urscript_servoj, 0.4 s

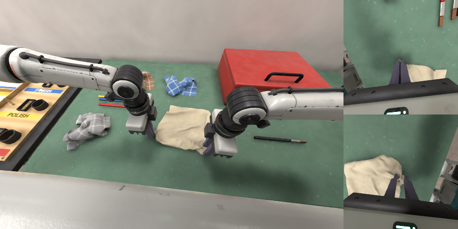R joints 86 39 -98 130 80 -81 2, 315 -109 820, 1 6 -100, -100 1 -1, 23. L joints 95 38 -105 122 87 -74 -7, 355 115 824, 0 -6 -100, 100 -2 0, 2. Torso joints 308. Base. Head 6 54. Camera 142 7 1267, 58 6 -81, 10 -99 0
servoj([1.4976, 0.6891, -1.7042, 2.2734, 1.4025, -1.4104, 0.0388]) # right
rq_move(209) # right
servoj([1.6543, 0.6695, -1.8399, 2.1358, 1.5195, -1.2973, -0.1271]) # left
rq_move(251) # left
set_torso([0.308])
set_base([0.000, 0.000, 0.0000])
set_head([0.1008, 0.9494])

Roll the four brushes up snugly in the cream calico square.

servoj([1.4936, 0.6890, -1.7076, 2.2723, 1.3962, -1.4079, 0.0388]) # right
rq_move(255) # left
set_base([0.000, 0.000, -0.0002])
